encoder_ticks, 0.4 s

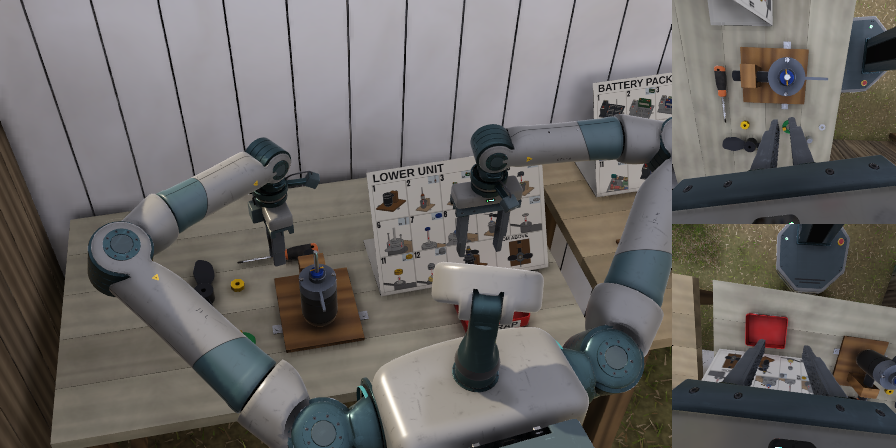R joints 121 45 -99 125 -65 89 -96, 456 -195 1107, 0 0 -100, 10 100 0, 66. L joints 118 39 -107 105 -70 86 -23, 576 206 1086, 1 1 -100, -100 -9 -1, 17. Torso joints 684. Camera -557 356 2287, 69 -17 -70, -27 -96 -3
3422,2558,924,3472,1308,3056,954,66,3391,2495,834,3245,1255,3031,1789,17,684

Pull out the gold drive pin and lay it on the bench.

3422,2558,924,3473,1307,3055,956,66,3349,2430,840,3271,1233,2983,1835,17,685
